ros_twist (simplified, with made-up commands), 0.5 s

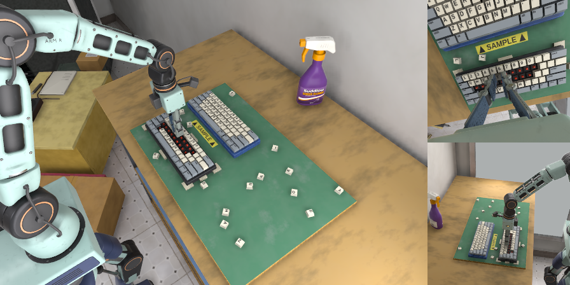R 459 136 1033, 0 0 -100, -1 -100 0, 15. Base. Camera 243 -511 1754, 30 56 -77, 83 -55 -8

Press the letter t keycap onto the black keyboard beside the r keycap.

twist: {linear: {x: 0.000, y: 0.000, z: 0.000}, angular: {x: 0.00, y: 0.00, z: 0.00}}
gripper: {position: 0.021}
cmd_vel: {linear: {x: 0.000, y: 0.000}, angular: {z: 0.000}}
